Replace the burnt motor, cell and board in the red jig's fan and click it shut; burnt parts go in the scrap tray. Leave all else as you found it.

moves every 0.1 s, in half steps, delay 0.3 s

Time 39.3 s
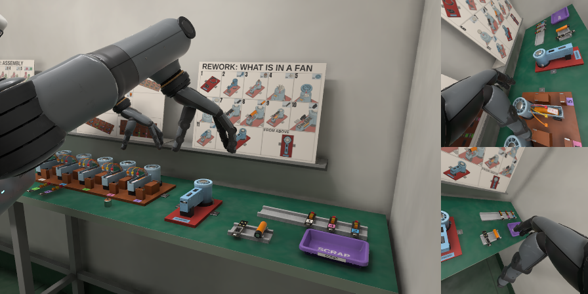C513 R491541421500600500598500520096t517487622i529606624m506607625r482607621e442516334 L434563513501600500402501480096t517513622i529394624m506393625r482393621e341556547

hold
R500498500 L500498500
R500492500e500492500 L500492500e500492500
R500482500e500482500 L500482500e500482500
R500474500e500474500 L500474500e500474500
R498468500e500468500 L498468500e500468500
R498462500e500462500 L498460500e500462500
R500454498e500458500 L500454500e502456500
R500446498e500454502 L500448500e504450503
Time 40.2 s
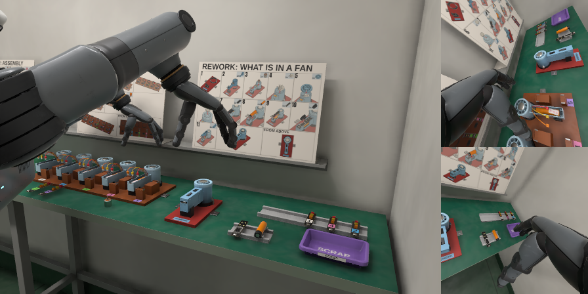C513 R491536422500600500598500520096t517487622i529606624m506607625r482607621e442510334 L434559513501600500402501480096t517513622i529394624m506393625r482393621e341550547

R500456500e500460502 L500456500e502458502
R500462500e500464500 L500462500e502464500
R500466500e500464500 L500466500e500466498
R500462500e500462500 L500464500e500462500
R500462500e500464500 L500464500e500464500
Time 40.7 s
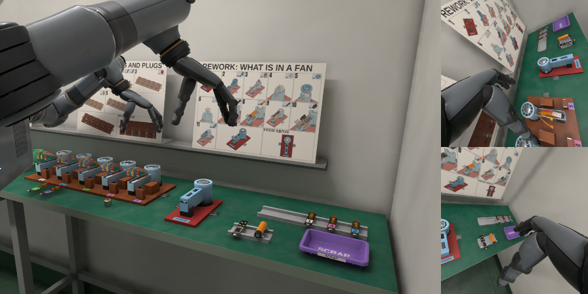C513 R491524421500600500598500520096t517487622i529606624m506607625r482607621e442499334 L434546513501600500402501480096t517513622i529394624m506393625r482393621e342539547

R500464500e500464500 L500462500e500464500
R500464500e500462500 L500464500e500464500
R500464500e500462500 L500464500e500462500
R500462500e500464500 L500462500e500462500
R500462500e500464500 L500462498e500462500
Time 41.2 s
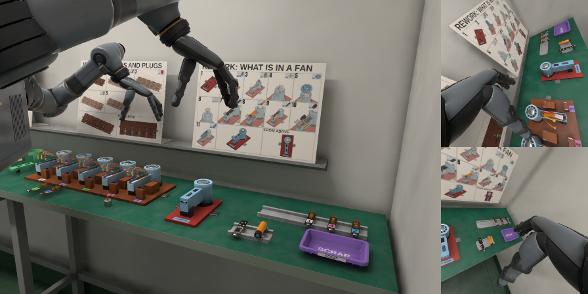C513 R491514421500600500598500520096t517487622i529606623m506607625r482607621e442489334 L434536513501600500402501480096t517513622i529394624m506393625r482393621e342529547

R500462500e500462500 L500462498e500462500
R500462500e500462500 L500462500e500462500
R498462500e500462500 L500460500e500462500
R498460500e500460500 L498462500e498462500
R500462500e500460500 L498462500e498464500
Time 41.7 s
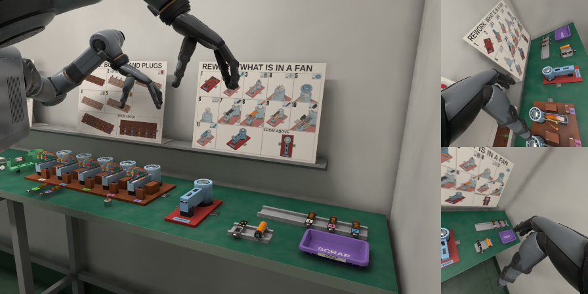C513 R491504421500600500598500520096t517487622i529606624m506607625r482607621e442479334 L434526513501600500402501480096t517513622i529394623m506393625r482393621e342518547

R500462500e500462500 L500462500e500462500
R500464500e500464500 L500462500e500462500
R500462500e500462500 L500464500e500462500
R500464500e500464500 L500464500e500464500
R500464500e500464500 L500464500e500464500
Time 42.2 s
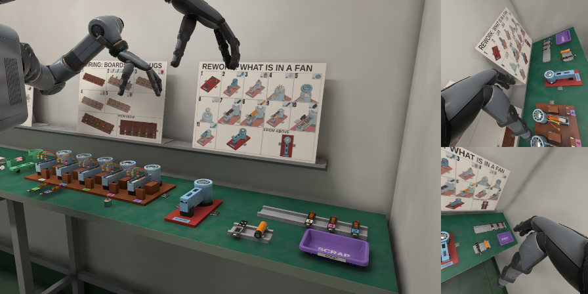C513 R491493422500600500598500520096t517487622i529606624m506607625r482607621e442468334 L434515513501600500402501480096t517513622i529394623m506393625r482393621e341508547

R500462500e500464500 L500462500e500464500
R500464500e500462500 L500464500e498464500
R500462498e500462500 L500462500e500462500
R500462498e500462498 L500462500e500462500
R500460500e500460500 L500460500e500460500
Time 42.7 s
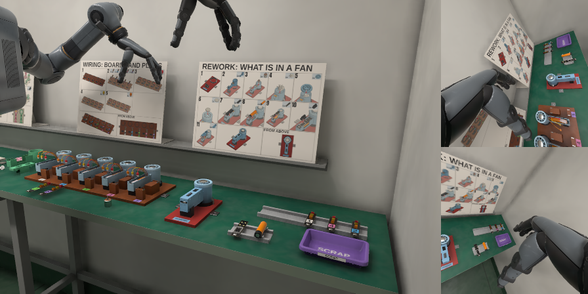C513 R491483422500600500598500520096t517487622i529606623m506607625r482607621e442458334 L434505513501600500402501480096t517513622i529394624m506393625r482393621e341498547

R498458500e500460500 L500460500e500460500
R498462500e500460500 L498462500e500462500
R500462500e500462500 L498462500e500462500
R500466500e500466500 L500466500e498466500
R500474500e500468498 L500474500e496470497
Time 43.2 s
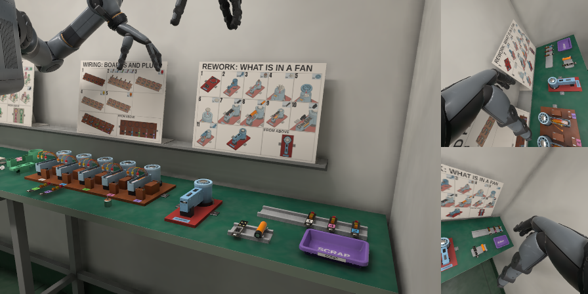C513 R491473421500600500598500520096t517487622i529606624m506607625r482607621e442448334 L434495513501600500402501480096t517513622i529394624m506393625r482393621e341487547

R500482500e500474498 L500482500e496478497
R500490500e500486498 L500490498e498488500
hold
L500498500
hold
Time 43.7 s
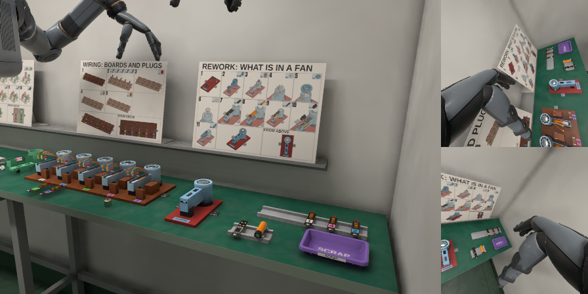C513 R491466422500600500598500520096t517487622i529606623m506607625r482607621e442440334 L434488513501600500402501480096t517513622i529394623m506393625r482393621e341481547

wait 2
R498500500
R495506505504500503500
R490514517511498510500
R480522532520496515500
R472528545527498522500e503520494
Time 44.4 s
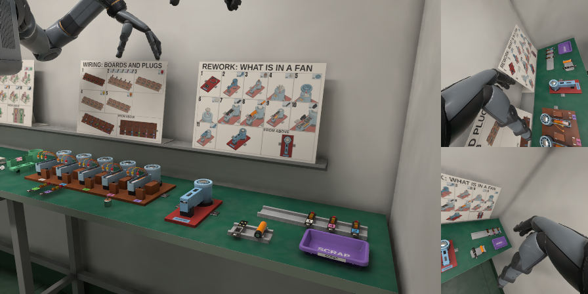C513 R491466422500600500598500520096t517487622i529606623m506607625r482607621e442441334 L434488513501600500402501480096t517513622i529394623m506393625r482393621e341481547

R461532553536498529500e503524496
R451532564544500536500e504534497
R442524569550504545500e503542492
R440512573559510556500e501546492
R442500573566516567500e499554492
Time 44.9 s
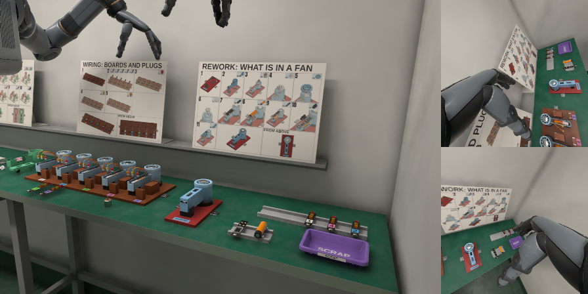C513 R482473434480595524596514524096t517487622i529606623m506607625r482607621e443447333 L434488513501600500402501480096t517513622i529394623m506393625r482393621e341481547

R450482568570524578500e497566490
R465464562573532589500e492572487
R489452553573540599500e489576490
R513446540572544607500e486584496
R535448527571548615500e484588502
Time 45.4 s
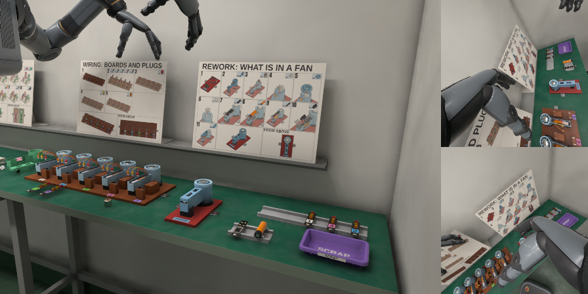C513 R466471454445542572579553530096t517487622i529606623m506607625r482607621e443462331 L434488513501600500402501480096t517513622i529394623m506393625r482393621e341481547

R553456509570548622500
R570472487570548626500
R583498465569546630500
R590528446569544634500
R592560430570544637500
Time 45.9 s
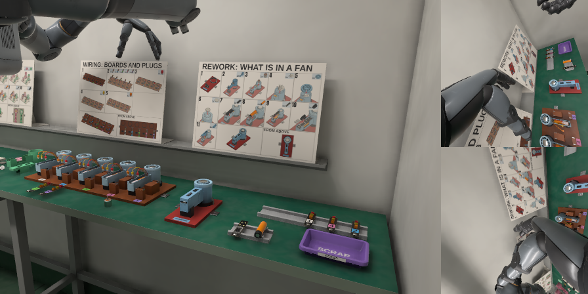C513 R475455462492445583519581555096t517487622i529606623m506607625r482607621e438485331 L434488513501600500402501480096t517513622i529394623m506393625r482393621e341480547

R581594420571546633500e440592514
R564622414571546629500e434584513
R542644411572546627500e427576514
R518654414567548620500e425568514
R495658417561550613500e427558514
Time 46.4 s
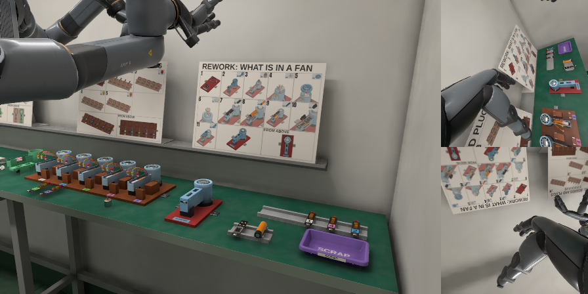C513 R502470443589463528479522595096t517487622i529606623m506607625r482607621e424508333 L434488513501600500402501480096t517513622i529394623m506393625r482393621e341480547

R474658420556552606500e428548512
R460652422551552600500e428540509
R447640426542550590500e433532505
R436628433535548583500e439524504
R433606443530544575500e447516503
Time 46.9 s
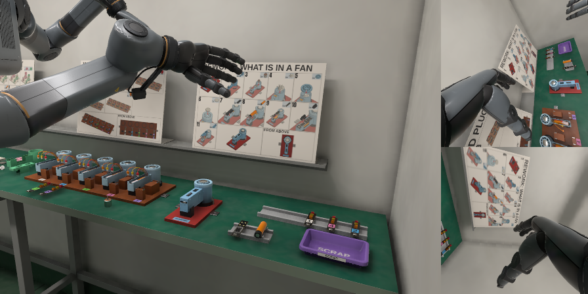C513 R501519417574567491541466585096t517487622i529606623m506607625r482607621e404522336 L434488513501600500402501480096t517513622i529394623m506393625r482393621e341480547

R436586451524540564500e453512504
R441566462517532553500e461510503
R451550473513524540500e471506502
R464534483508518529500e480504501
R477518489504512517500
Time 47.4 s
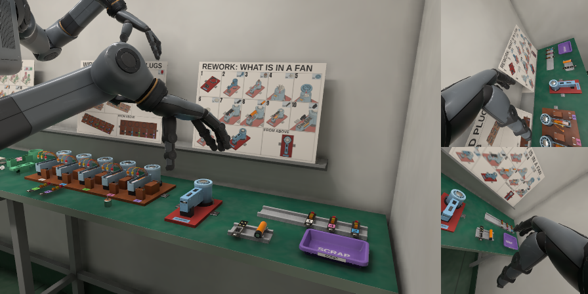C513 R483546403519598495582487555096t517487622i529606623m506607625r482607621e389527336 L434488513501600500402501480096t517513622i529394624m506393625r482393621e341480547

R491508495501504508500
R498502498
hold
hold
hold
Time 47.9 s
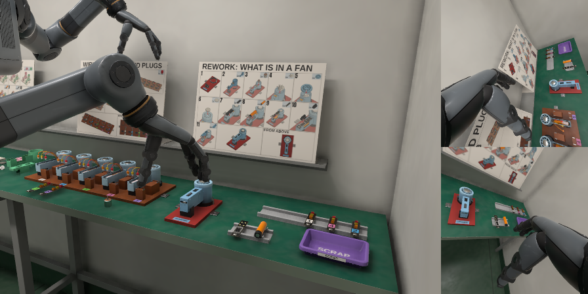C513 R476552400500600500589500545096t517487622i529606623m506607625r482607621e386527336 L434488513501600500402501480096t517513622i529394623m506393625r482393621e341480547

B500500495
B500500483
B500500467
R501502496 L503500496 B500500453
B500500443
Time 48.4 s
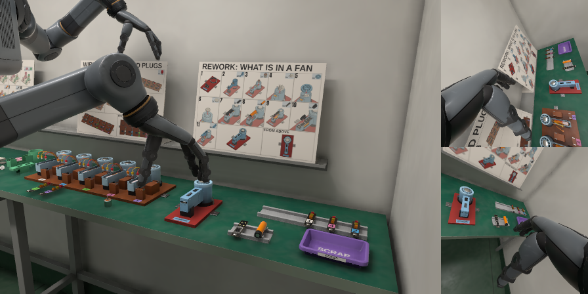C513 R475552398500600500590500544096t517487622i529606623m506607625r482607621e385527336 L436488512501600500402501482096t517513622i529394623m506393625r482393621e343480547

R501500496 B500500435
R498498498500502500500 L500498498 B500500429
B500500425
L500500500 B500500424
B500500426
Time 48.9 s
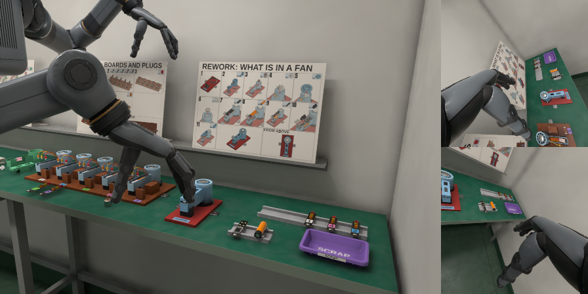C513 R468552371500600500597500523096t517487622i529606623m506607625r482607621e366527330 L454488490501600500400501503096t517513622i529394623m506393625r482393621e371480545

B500500432
R500500500 B500500440
B500500451
B500500464
R502500502 L499500504 B500500478
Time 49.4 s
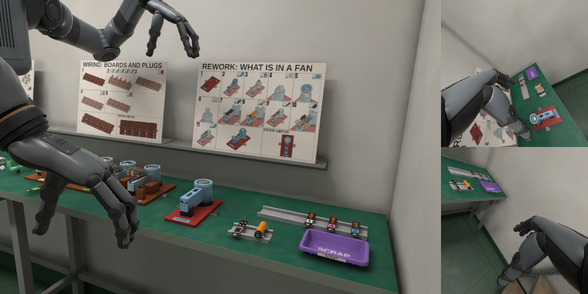C513 R451552341500600500600500496096t517487622i529606623m506607625r482607621e342527329 L469488460500600500404501529096t517513622i529394623m506393625r482393621e403480535

L499500504 B501500491
R501500504500498500500 L499500504 B507500499
B519500501
R504500499500500500500 B534500501
B546500500
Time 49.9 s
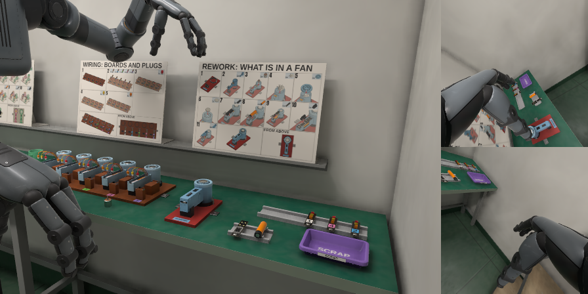C513 R445552334500600500599500489096t517487622i529606623m506607625r482607621e336527329 L472487451501600499407501537096t517513622i529394623m506393625r482393621e412480530

R513508494 B554500500
B560500500
B562500500
B560500500
B554500500
